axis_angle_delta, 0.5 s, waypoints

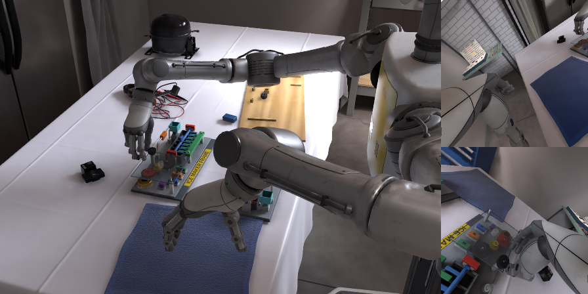R 740 -167 73, 0 -1 -100, 15 99 -1, 29, tips 15 28 134, 26 73 135, 7 74 135, -11 44 71. L 454 360 256, 0 0 -100, -100 0 0, 104, tips 9 10 133, 25 -112 135, 6 -113 135, -11 -113 131. Base. Camera 327 1006 875, 13 -83 -54, -99 -15 -1

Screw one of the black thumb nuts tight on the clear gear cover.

right position: -2.1 -1.5 -0.1; rotation: 1.00 0.05 -0.01 0.6; gripper: 2.9; thumb: 0.0 0.1 0.0; index: 0.0 0.0 0.0; middle: -0.1 -0.1 0.0; ring: 0.0 0.0 0.0
left position: 0.0 -0.1 0.1; rotation: 0.92 0.04 0.39 0.2
base: 0.0 0.0 0.0
